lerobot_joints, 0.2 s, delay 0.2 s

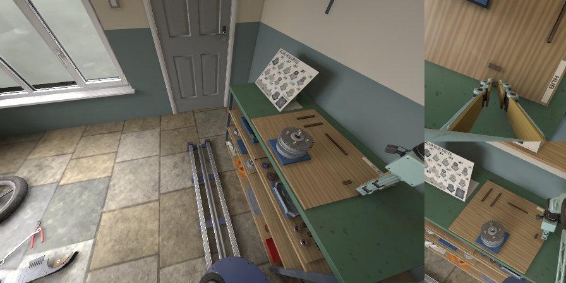R joints -6 33 116 0 31 -74, 697 70 50, 0 0 -100, 99 -17 0, 18. Torso joints 42. Camera 25 272 647, 38 52 -77, 81 -59 0
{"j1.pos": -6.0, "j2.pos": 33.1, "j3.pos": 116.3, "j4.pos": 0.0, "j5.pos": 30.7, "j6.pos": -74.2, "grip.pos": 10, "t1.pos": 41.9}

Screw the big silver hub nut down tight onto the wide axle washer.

{"j1.pos": -13.1, "j2.pos": 29.9, "j3.pos": 115.3, "j4.pos": 0.1, "j5.pos": 34.8, "j6.pos": -92.7, "grip.pos": 7, "t1.pos": 41.9}
